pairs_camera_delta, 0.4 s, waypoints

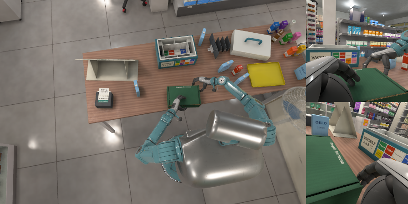R 345 -115 1557, -37 52 77, -69 -71 14, 60, tips 15 9 124, 21 84 125, 4 84 125. L 236 9 1472, 75 -4 67, 8 100 -4, 60, tips 15 -9 124, 21 -84 125, 4 -84 125. Base. Camera 2278, 0 -30 -96

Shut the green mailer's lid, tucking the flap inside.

R: position x=+0 y=+0 z=+0 thumb thumb_x=+0 thumb_y=+0 thumb_z=+0 index index_x=+0 index_y=+0 index_z=+0 middle middle_x=+0 middle_y=+0 middle_z=+0 | L: position x=+0 y=+3 z=+8 rotation rx=-0.1 ry=+0.0 rz=+0.0 grip=-1 thumb thumb_x=+0 thumb_y=+0 thumb_z=+0 index index_x=+0 index_y=+0 index_z=+0 middle middle_x=+0 middle_y=+2 middle_z=+1 | base forward=+0 left=+0 turn_left=+0.0
